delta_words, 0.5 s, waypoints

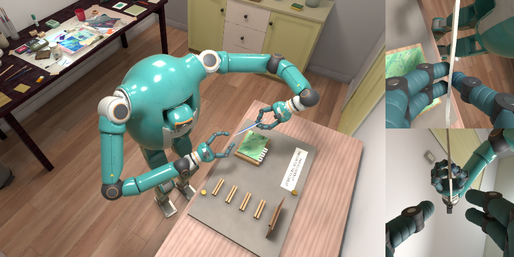R 158 903 679, 87 -29 39, -49 -51 71, 33, tips 0 -26 145, 12 25 147, -12 25 147. L 298 869 749, -66 75 10, -48 -52 71, 0, tips 0 9 145, 12 -7 146, -12 -7 146. Base. Camera 1100, 0 77 64, 100 0 0

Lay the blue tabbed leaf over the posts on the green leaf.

R right 19 up 8 away 11 cw 1 tipleft 1 close 11t500505500i500494500m500494500 L right 0 tipaway 0t500492496i500506497m500506497 B500500500
